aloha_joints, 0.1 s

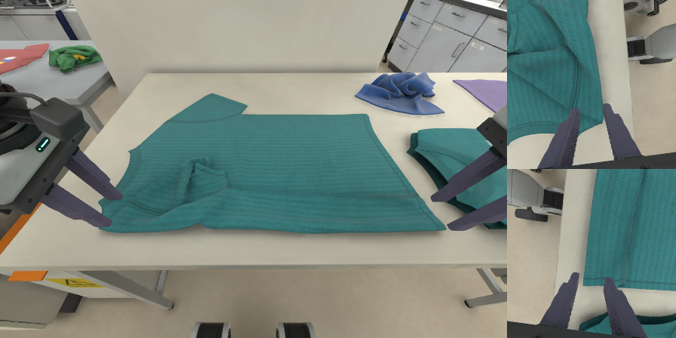R joints 145 81 -123 132 -72 98 -40, 313 -328 889, 7 1 -100, 100 0 7, 40. L joints 142 64 -121 135 -68 85 -24, 318 247 888, 9 0 -100, -100 -2 -9, 37. Torso joints 213. Base. Head 0 49. Camera 148 0 1179, 66 0 -75, 0 -100 0
[2.478, 1.109, -2.112, 2.363, -1.182, 1.486, -0.411, 0.29, 2.532, 1.414, -2.145, 2.308, -1.263, 1.712, -0.692, 0.31, 0.213, 0.000, 0.000, 0.000, 0.001, 0.850]

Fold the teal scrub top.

[2.463, 1.119, -2.122, 2.377, -1.207, 1.474, -0.405, 0.29, 2.515, 1.424, -2.154, 2.319, -1.286, 1.697, -0.692, 0.31, 0.213, 0.000, 0.000, 0.000, 0.001, 0.849]
